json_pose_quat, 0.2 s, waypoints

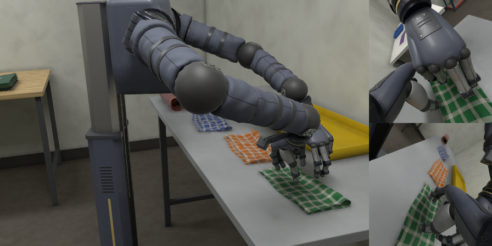R 428 -235 59, 23 13 -96, -33 94 5, 64, tips 15 7 125, 24 86 125, 6 86 125, -10 40 66, -21 39 59. L 497 -212 59, 7 1 -100, -32 95 -1, 64, tips 15 -7 124, 23 -85 125, 6 -86 125, -10 -40 66, -22 -39 59. Base. Camera 203 -1204 530, -5 95 -32, 100 4 -4
{"right": {"position": [0.428, -0.235, 0.059], "rotation": [0.128, -0.162, 0.977, 0.046], "gripper": 0.064, "thumb": [0.015, 0.007, 0.125], "index": [0.024, 0.086, 0.125], "middle": [0.006, 0.086, 0.125], "ring": [-0.010, 0.040, 0.066], "little": [-0.021, 0.039, 0.059]}, "left": {"position": [0.497, -0.212, 0.059], "rotation": [0.036, -0.161, 0.986, 0.000], "gripper": 0.064, "thumb": [0.015, -0.007, 0.124], "index": [0.023, -0.085, 0.125], "middle": [0.006, -0.086, 0.125], "ring": [-0.010, -0.040, 0.066], "little": [-0.022, -0.039, 0.059]}, "base": [0.000, 0.000, 0.000]}

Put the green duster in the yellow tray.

{"right": {"position": [0.429, -0.236, 0.041], "rotation": [0.127, -0.158, 0.978, 0.046], "gripper": 0.055, "thumb": [0.015, 0.011, 0.125], "index": [0.024, 0.080, 0.125], "middle": [0.006, 0.081, 0.125], "little": [-0.021, 0.040, 0.059]}, "left": {"position": [0.499, -0.213, 0.041], "rotation": [0.036, -0.157, 0.987, 0.000], "gripper": 0.054, "thumb": [0.015, -0.012, 0.124], "index": [0.023, -0.081, 0.125], "middle": [0.006, -0.081, 0.125], "little": [-0.021, -0.039, 0.059]}}
